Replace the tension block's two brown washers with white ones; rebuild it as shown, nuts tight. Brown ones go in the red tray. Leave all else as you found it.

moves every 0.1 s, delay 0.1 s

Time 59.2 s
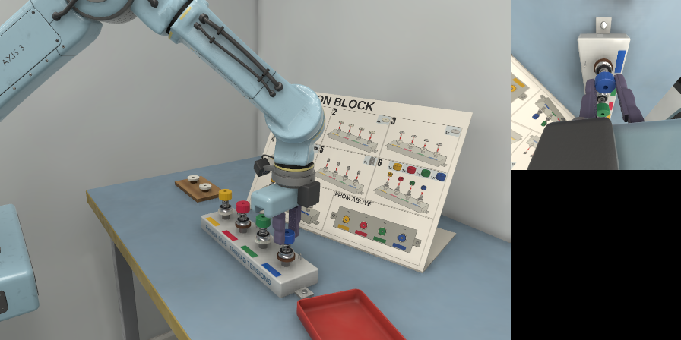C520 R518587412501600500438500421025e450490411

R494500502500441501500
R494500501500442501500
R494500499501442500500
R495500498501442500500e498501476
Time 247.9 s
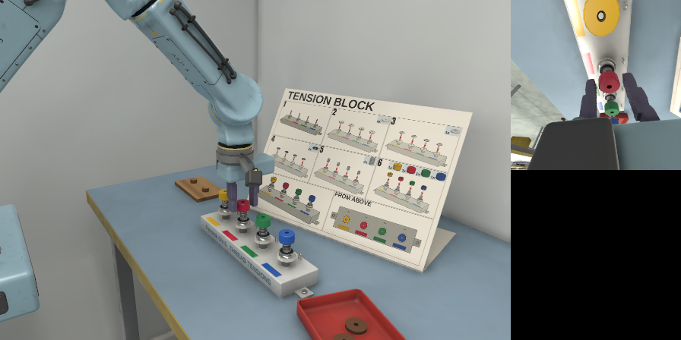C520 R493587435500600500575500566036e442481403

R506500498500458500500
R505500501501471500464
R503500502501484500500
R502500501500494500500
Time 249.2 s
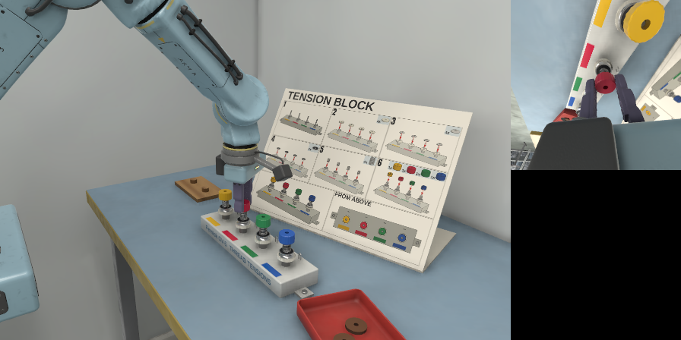C520 R495587435500600500544500590025e444484399

R496500505499555500500
R497500505499556500500
R498500506499556501500
R500500506499557501500
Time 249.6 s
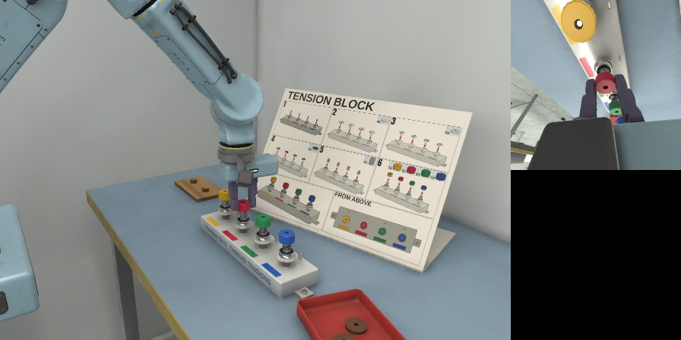C520 R494587437501600501595499531025e441481407

R501500506499558501500
R502500506499558501500
R504500505499557501500e499501519
R505501504499558501500
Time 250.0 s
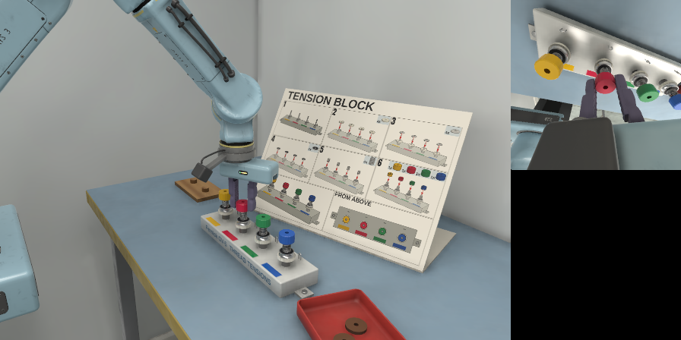C520 R494587440501600500585500448025e439480417

R506501503499558500500
R506501502499558500500
R506501500499558500500
R506501499499557501500
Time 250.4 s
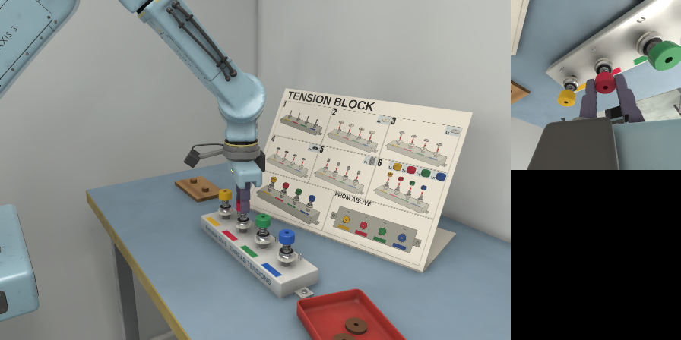C520 R496587442500600500514500401025e438481426

R506501497499558501500
R506501496499558500500
R504501495499558500500
R504501494499558501500
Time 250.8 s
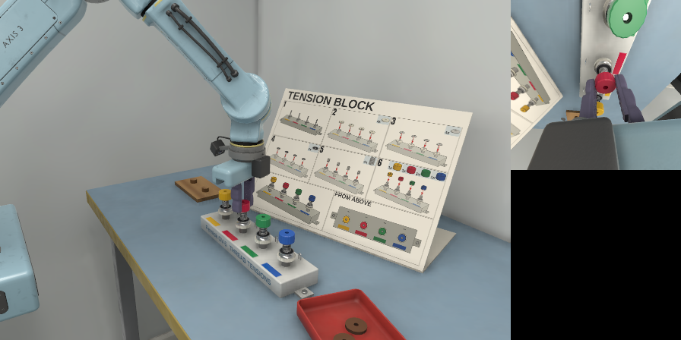C520 R499587441500600501434501425025e437483434

R502501493499558501500
R501500493499558501500
R499500493499558501500
R498500493499559501500
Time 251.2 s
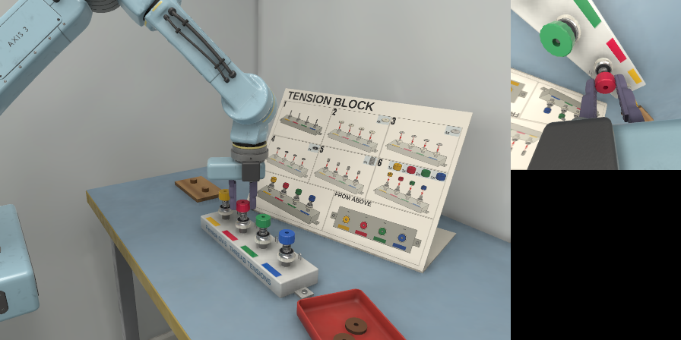C520 R500587438500600501400500503025e436486443

R497500494499558501500
R496500495499558500500
R495500496499558500500
R494500497499558500500
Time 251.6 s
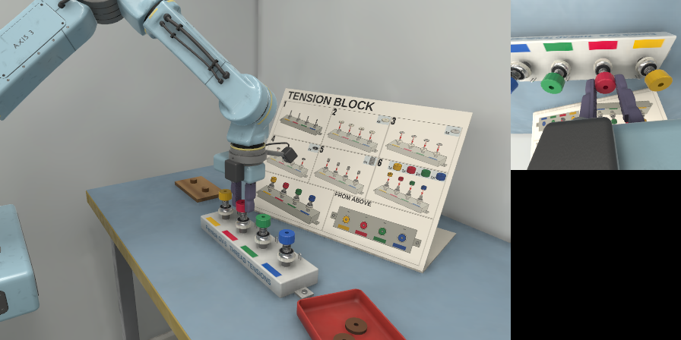C520 R499587436500600500439500579025e434490453

R494500499499557500500e494514524
R494500500499556500500
R495500500499545500500
R497500501499530500511
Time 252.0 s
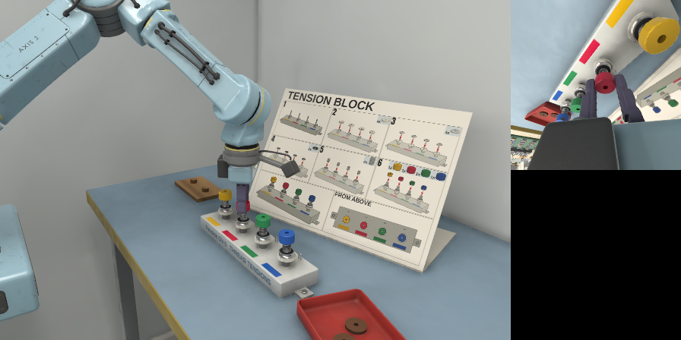C520 R496587436500600501521499598025e431496464

R498500500499515500500
hold
R500500500
hold
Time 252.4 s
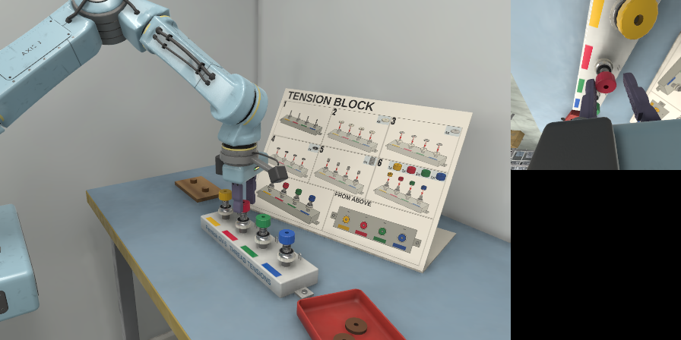C520 R495587436500600500548500588036e430499468

hold
R501500497500488500500
R502500495500474500500
R504500495500459500500
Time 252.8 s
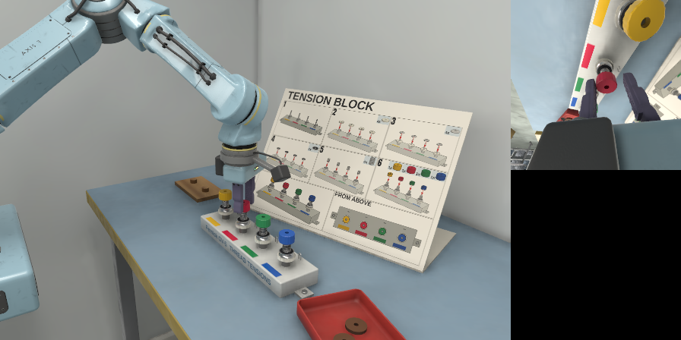C520 R495587435500600500536500593036e431498467

R507500499500448500500
R509500501501442501500
R509500502501442501500
R508500504500442500500
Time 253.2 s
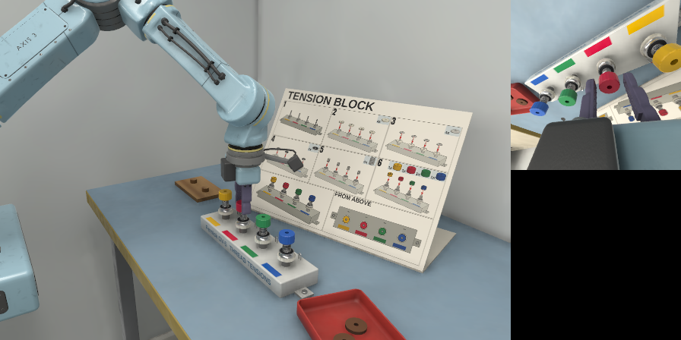C520 R498587434500600500460500592036e434492457

R506500506500442500500
R505500508501442500500
R503500508501442501500
R501500509500442500500
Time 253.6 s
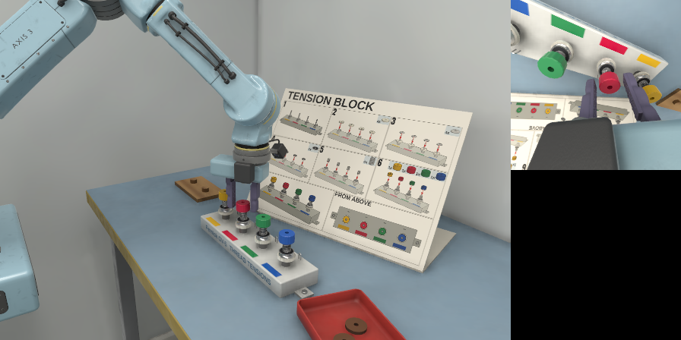C520 R501587437500600500404500528036e436488447

R500500509500443500500
R497499508501442501500
R496500507501442501500
R494500507501442500500
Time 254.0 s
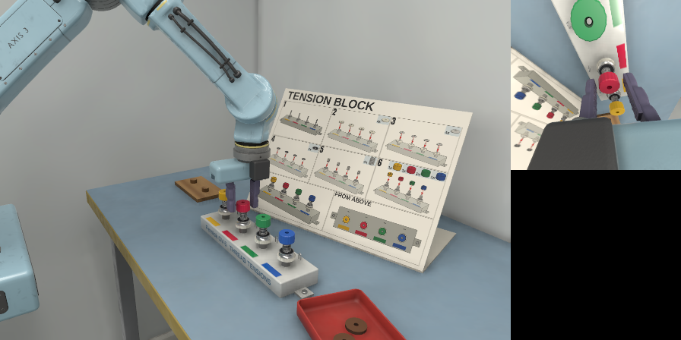C520 R500587441500600500417500444036e438485439

R493500506500442500500
R492500503500442500500
R491500502501442500500
R491500500501443500500
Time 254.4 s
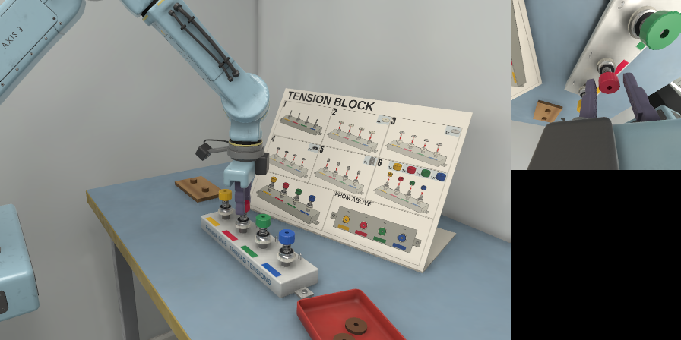C520 R497587443500600500490500401036e438482430

R491500498500442500500
R492500496500442500500
R493500494501442500500
R495500492501442500500
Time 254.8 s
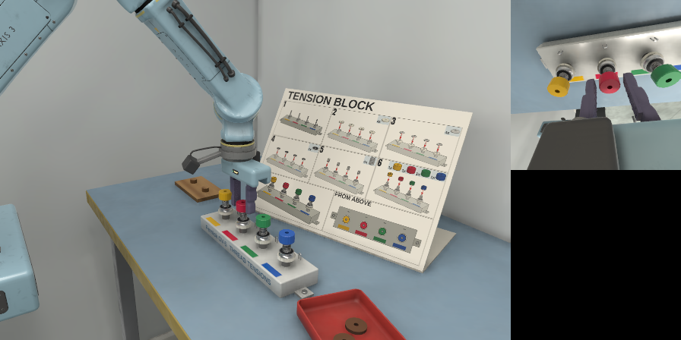C520 R494587442500600500570500429036e439480421

R496500492501443500500
R498500492500442500500
R500500491500442500500
R502500491501443500500
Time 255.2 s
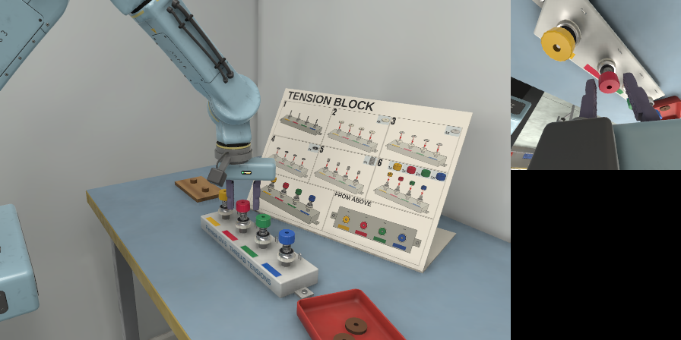C520 R492587438500600500600500508036e440480411

R503500492501444500500
R505500493501446500500
R506500495500448500500
R507500498500457500500
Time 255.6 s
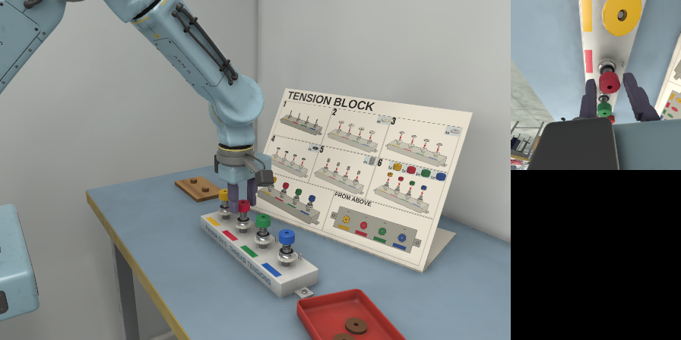C520 R494587435500600500561500579036e443482401

R505500502500470500464
R503500502501484500500
hold
R500500500
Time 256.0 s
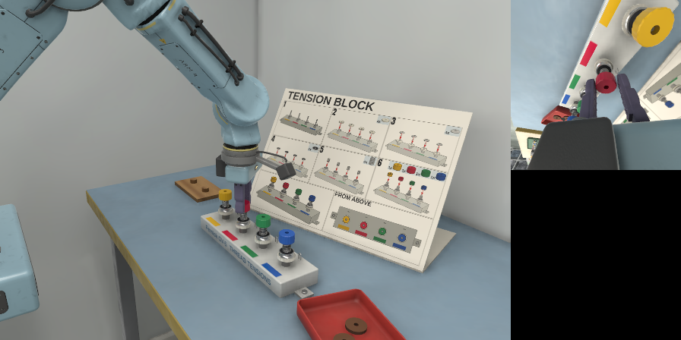C520 R496587435501600500526499597026e445485397

hold
hold
hold
hold
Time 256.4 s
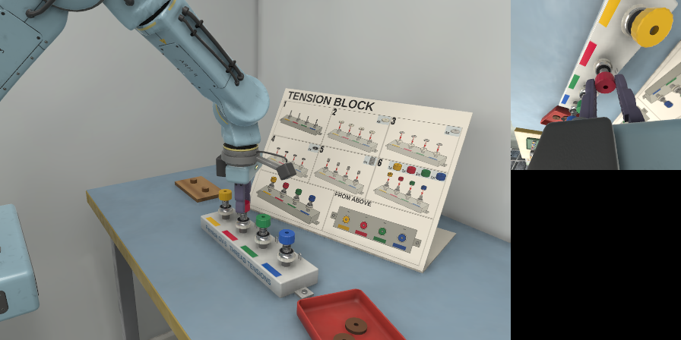C520 R496587435500600500527499596025e445485397

R499500500500512501500
R497500501499526501500
R496500502499540500500
R496501503499550500500
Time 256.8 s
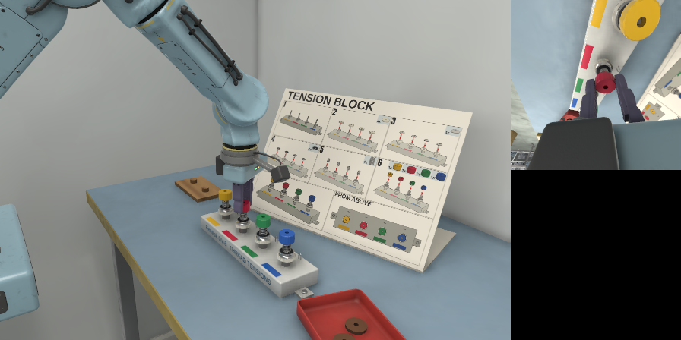C520 R495587436500600501551499586025e444484398

R496501505499555500500
R497501505499556501500
R498501506499556501500e496497520
R500501506499556501500e497498520
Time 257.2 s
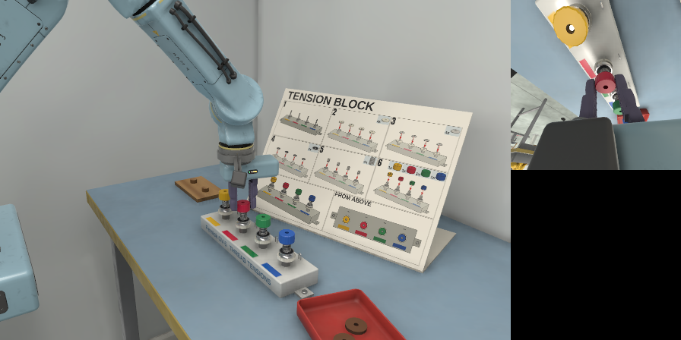C520 R494587438501600501598499522025e442481407

R501501506499558501500e497499523
R502501506499559501500e497500524
R504501505499558501500
R505501504499558501500
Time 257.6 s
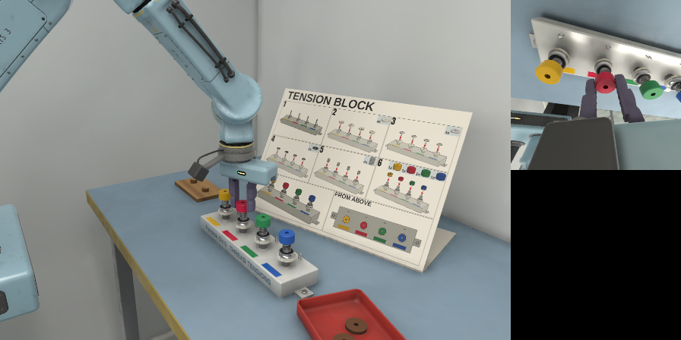C520 R494587440501600501579499439025e440480416

R506501503499559501500
R506501502500558501500
R506501500500558501500
R507501499499558501500
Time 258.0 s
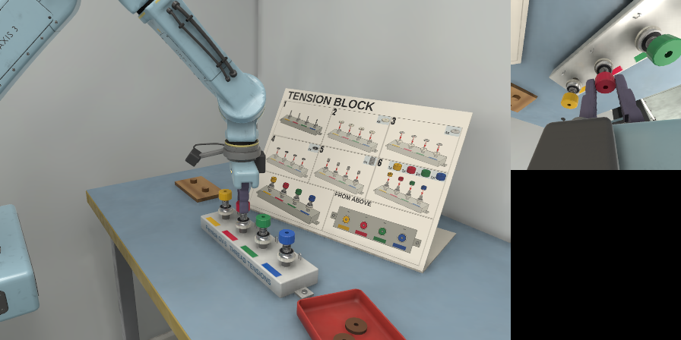C520 R497587442501600500504500400025e438481426

R506501497499558501500
R506501496499558500500
R505501495499558500500
R504501494499558500500
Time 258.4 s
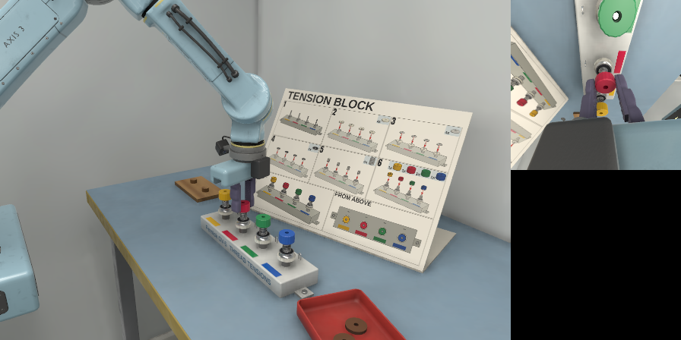C520 R499587441500600501426500433025e438483434

R502501493499558500500
R501501493499558500500
R499501493499559501500
R498501493499559501500
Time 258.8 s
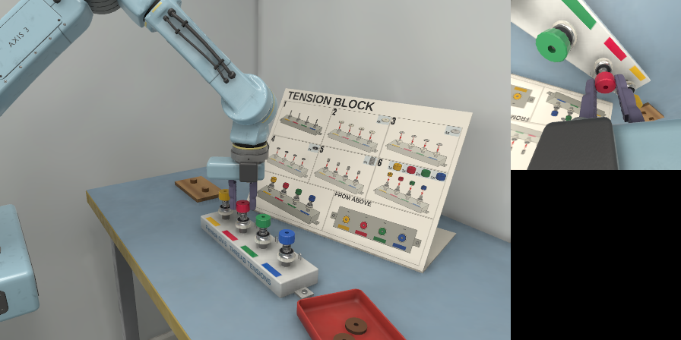C520 R500587438500600501401500514025e436486443

R497501494499558501500
R495501495499558501500
R495501496499557501500e495510522
R494500497499557500500
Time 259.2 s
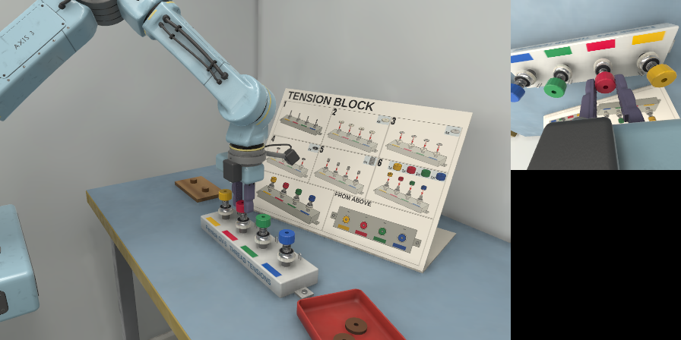C520 R498587436500600500448500585025e434490453

R493500498499558500500
R493500500499557500500
R495500501499546500500
R497500501499529500511
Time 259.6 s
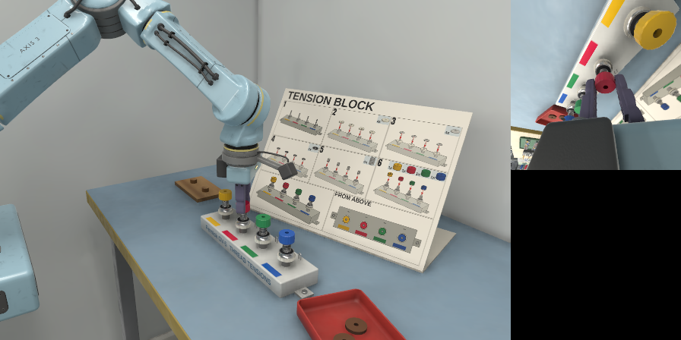C520 R496587436500600501530499595025e431496463

R498500500499515500500
hold
hold
hold
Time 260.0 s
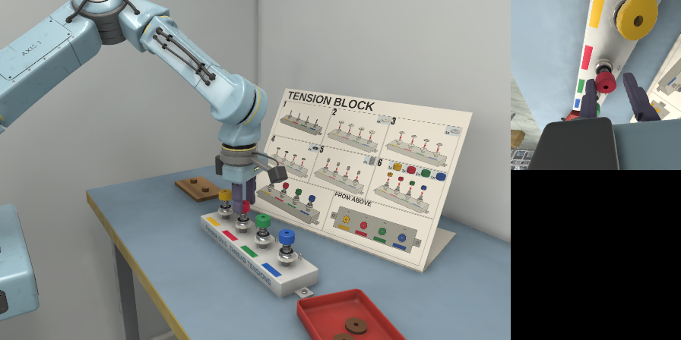C520 R495587436500600500548500588036e430499468

hold
R501500497500488500500
R502500495500473500500
R504500495501459500500
R507500499501448501500
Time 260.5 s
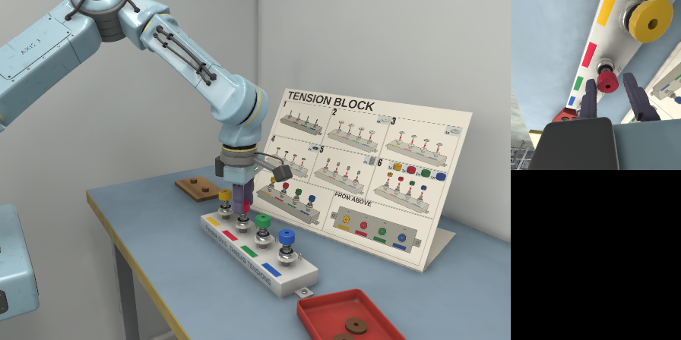C520 R495587434500600500530500595036e431497465

R509500501500444501500
R509500503500442500500
R508500505501441500500
R507500506501442500500
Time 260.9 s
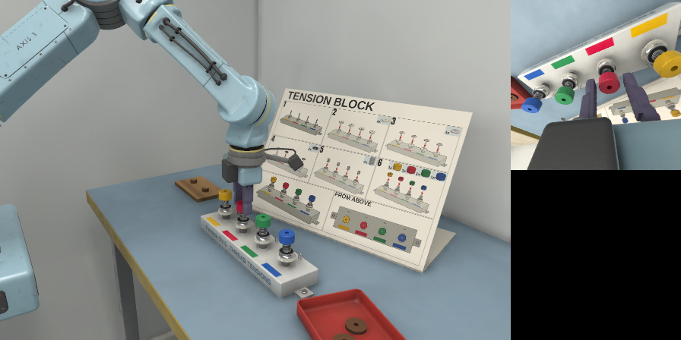C520 R499587435500600500451500587036e434491454

R505500507501443500500
R503500508500442500500
R501500508500442500500
R499500509500442501500
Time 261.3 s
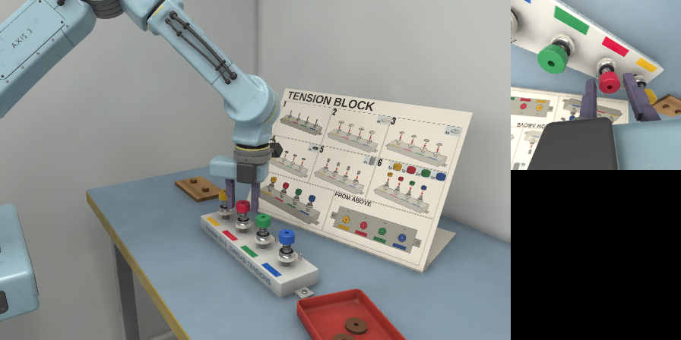C520 R501587438500600500401500517036e437487445

R498499508501442501500
R496500508501442500500
R494500507501443500500
R493500506500442500500
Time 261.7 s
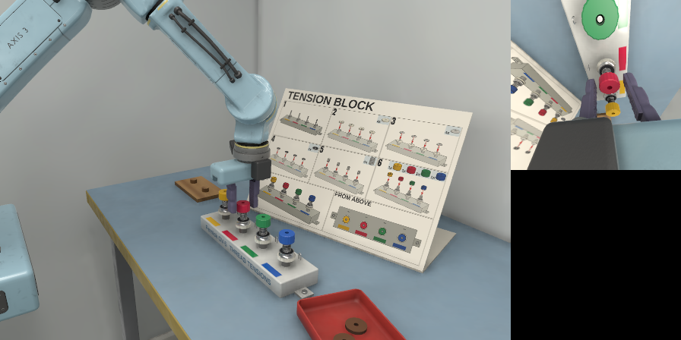C520 R500587441500600500424500435036e438484436

R492500503500442500500
R491500502501442500500
R491500500501443500500
R491500497500442500500
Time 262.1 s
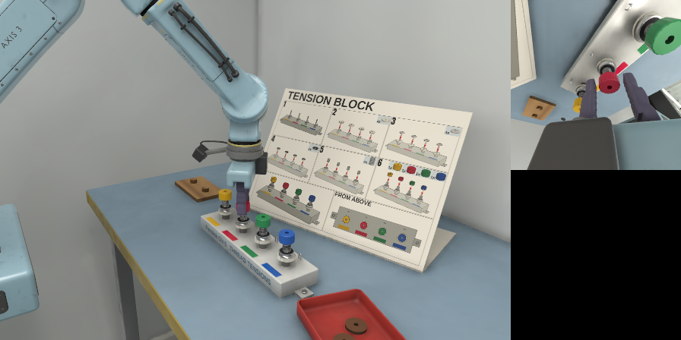C520 R497587443500600500501500400036e439481428

R492500496500442500500
R493500494501442500500
R495500493501442500500
R496499492500442500500
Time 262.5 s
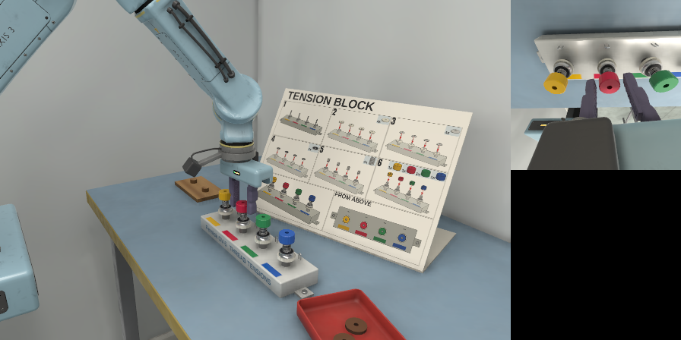C520 R493587441500600500577500437036e439480418

R498500492500442500500
R500500491501443500500
R502500491501444500500
R503500492501444500500
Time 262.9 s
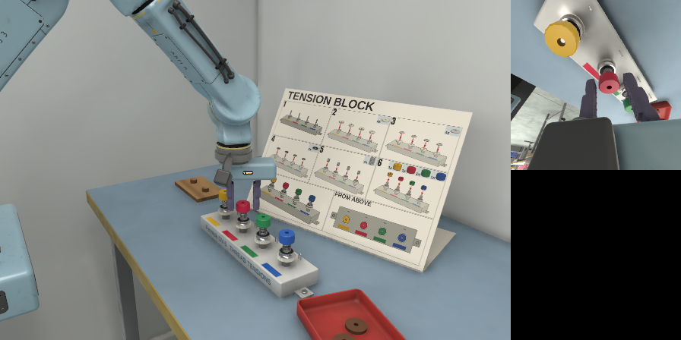C520 R493587438500600500598500519036e441480408

R505501494501446500500
R506500494500447500500
R506500497500457500500
R505500501500471500464
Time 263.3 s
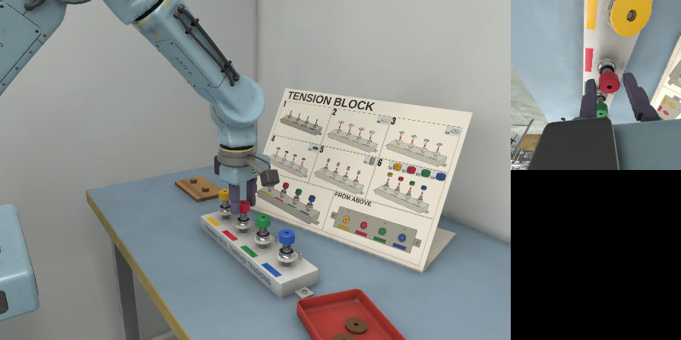C520 R494587434500600500553500585036e444483399

R504500503501484500500
hold
R500500500500499500500
hold
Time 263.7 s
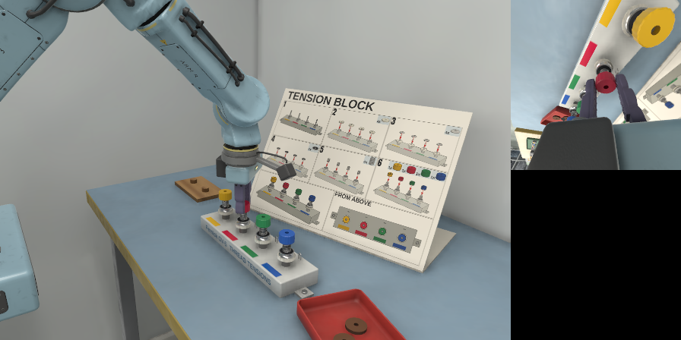C520 R496587435500600500527500596026e445485397

hold
hold
hold
R499500500500513500500
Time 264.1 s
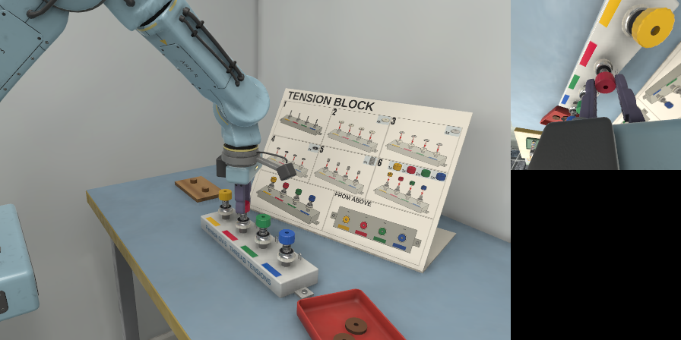C520 R496587435500600500526500596026e445485397

R497500501500527500500
R496500502500540500500
R496500504499549501500e495495515
R496500505499554501500
